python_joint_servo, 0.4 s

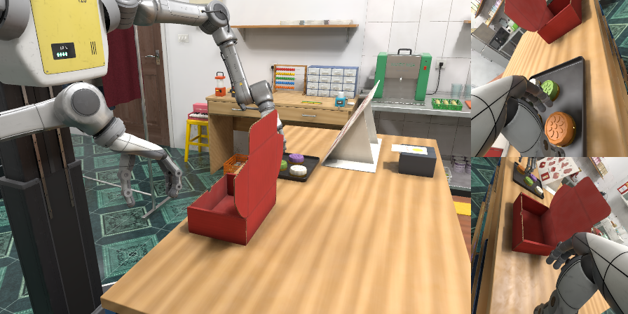R joints 18 57 -46 135 34 -61 12, 488 -196 1018, 14 -11 -98, 58 82 -1, 71, tips 11 7 134, 25 95 136, 6 94 135, -11 95 131. L joints 53 79 -114 88 39 17 17, 530 512 897, 14 10 -98, -57 82 0, 71, tips 12 -8 134, 25 -95 136, 6 -95 135, -12 -95 131. Torso joints 913. Base. Camera 944 -759 1366, -38 85 -35, 91 41 -1
right.servo_j([0.317, 0.990, -0.809, 2.350, 0.586, -1.064, 0.205])
right.gripper.move(0.071)
right.move_thumb(0.011, 0.007, 0.134)
right.move_index(0.025, 0.095, 0.136)
right.move_middle(0.006, 0.094, 0.135)
right.move_ring(-0.011, 0.095, 0.131)
left.servo_j([0.929, 1.379, -1.995, 1.543, 0.687, 0.294, 0.298])
left.gripper.move(0.071)
left.move_thumb(0.012, -0.008, 0.134)
left.move_index(0.025, -0.095, 0.136)
left.move_middle(0.006, -0.095, 0.135)
left.move_ring(-0.012, -0.095, 0.131)
torso.move(0.913)
base.move(0.000, 0.000, 0.000)

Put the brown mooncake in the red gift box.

right.gripper.move(0.072)
right.move_thumb(0.011, 0.008, 0.134)
left.servo_j([0.879, 1.348, -1.955, 1.507, 0.705, 0.294, 0.268])
left.move_middle(0.006, -0.094, 0.135)
left.move_ring(-0.012, -0.094, 0.131)
